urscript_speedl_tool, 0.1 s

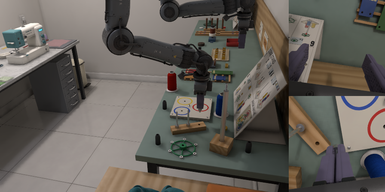R 207 595 1010, 0 100 0, 28 0 96, 6. L 471 425 1326, 0 100 0, 28 0 96, 94. Base. Camera 688, -3 47 88, 100 7 0

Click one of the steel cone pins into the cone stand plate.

speedl(in_tool([0.013, 0.215, 0.049, 0.00, 0.00, 0.00]), a=5) # right
rq_move(254) # right
speedl(in_tool([0.000, 0.000, 0.000, 0.00, 0.00, 0.00]), a=5) # left
rq_move(0) # left
set_base([0.000, 0.000, 0.00])
